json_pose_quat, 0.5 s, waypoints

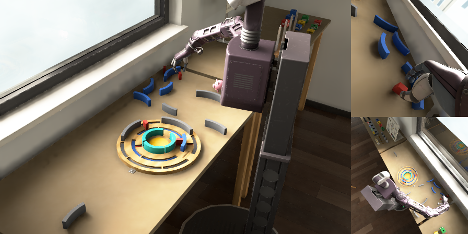R 439 -529 854, 0 0 -100, 91 41 0, 29, tips 12 19 105, 20 60 106, 5 60 105, -8 33 55, -18 33 50. Base. Camera -62 1299 1847, 22 -79 -56, -96 -29 3
{"arm": {"position": [0.439, -0.529, 0.854], "rotation": [0.001, 0.543, 0.839, 0.002], "gripper": 0.029, "thumb": [0.012, 0.019, 0.105], "index": [0.020, 0.060, 0.106], "middle": [0.005, 0.060, 0.105], "ring": [-0.008, 0.033, 0.055], "little": [-0.018, 0.033, 0.050]}, "base": [0.000, 0.000, 0.000]}

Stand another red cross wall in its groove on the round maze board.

{"arm": {"position": [0.438, -0.529, 0.831], "rotation": [0.000, 0.536, 0.844, -0.004], "gripper": 0.012, "thumb": [0.012, 0.028, 0.105], "index": [0.020, 0.049, 0.106], "middle": [0.005, 0.051, 0.106]}}
